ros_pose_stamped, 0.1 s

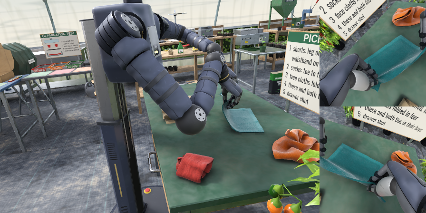R 406 90 941, -22 21 -95, 98 7 -21, 0, tips 14 37 126, 21 51 126, 3 50 126, -13 47 122, -28 49 109. L 406 263 942, -21 -21 -95, -98 7 20, 0, tips 14 -38 125, 20 -52 126, 4 -51 126, -13 -47 122, -28 -49 110. Base. Camera 339 -830 1317, -24 89 -38, 97 22 -9
right_pose: {position: {x: 0.4060, y: 0.0896, z: 0.9411}, orientation: {x: -0.684, y: -0.714, z: -0.001, w: 0.152}}
right_gripper: {position: 0.0000}
right_thumb: {thumb_x: 0.0143, thumb_y: 0.0373, thumb_z: 0.1260}
right_index: {index_x: 0.0208, index_y: 0.0506, index_z: 0.1257}
right_middle: {middle_x: 0.0030, middle_y: 0.0502, middle_z: 0.1264}
right_ring: {ring_x: -0.0126, ring_y: 0.0471, ring_z: 0.1221}
right_little: {little_x: -0.0276, little_y: 0.0485, little_z: 0.1093}
left_pose: {position: {x: 0.4058, y: 0.2626, z: 0.9416}, orientation: {x: 0.682, y: -0.715, z: 0.004, w: 0.152}}
left_gripper: {position: 0.0000}
left_thumb: {thumb_x: 0.0136, thumb_y: -0.0379, thumb_z: 0.1253}
left_index: {index_x: 0.0198, index_y: -0.0520, index_z: 0.1260}
left_middle: {middle_x: 0.0041, middle_y: -0.0507, middle_z: 0.1262}
left_ring: {ring_x: -0.0126, ring_y: -0.0473, ring_z: 0.1217}
left_little: {little_x: -0.0278, little_y: -0.0494, little_z: 0.1096}
base: {forward: 0.0000, left: 0.0000, turn_left: 0.000}

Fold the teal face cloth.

right_pose: {position: {x: 0.4101, y: 0.0894, z: 0.9410}, orientation: {x: -0.684, y: -0.713, z: 0.003, w: 0.157}}
right_thumb: {thumb_x: 0.0172, thumb_y: 0.0620, thumb_z: 0.1170}
right_index: {index_x: 0.0196, index_y: 0.0386, index_z: 0.1214}
right_middle: {middle_x: 0.0042, middle_y: 0.0435, middle_z: 0.1232}
right_ring: {ring_x: -0.0126, ring_y: 0.0474, ring_z: 0.1220}
right_little: {little_x: -0.0275, little_y: 0.0493, little_z: 0.1093}
left_pose: {position: {x: 0.4099, y: 0.2624, z: 0.9415}, orientation: {x: 0.686, y: -0.711, z: -0.005, w: 0.156}}
left_thumb: {thumb_x: 0.0165, thumb_y: -0.0601, thumb_z: 0.1168}
left_index: {index_x: 0.0195, index_y: -0.0397, index_z: 0.1211}
left_middle: {middle_x: 0.0047, middle_y: -0.0439, middle_z: 0.1230}
left_ring: {ring_x: -0.0126, ring_y: -0.0475, ring_z: 0.1217}
left_little: {little_x: -0.0278, little_y: -0.0498, little_z: 0.1096}
base: {forward: -0.0001, left: 0.0000, turn_left: 0.000}
